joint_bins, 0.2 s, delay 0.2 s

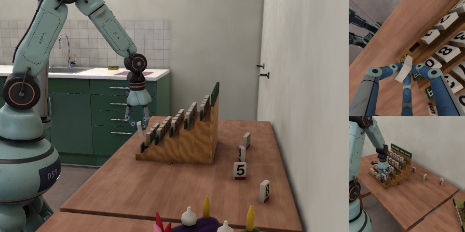R joints -30 13 124 -4 32 18, 338 211 952, 6 7 -100, 96 27 7, 17, tips 0 -21 147, 11 7 145, -12 8 146. Torso joints 275. Base. Camera 716 -1131 1333, -18 96 -24, 98 18 0

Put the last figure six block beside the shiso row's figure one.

124 137 127 124 117 155 4 128 128 128 128 128 128 128 128 128 128 128 128 128
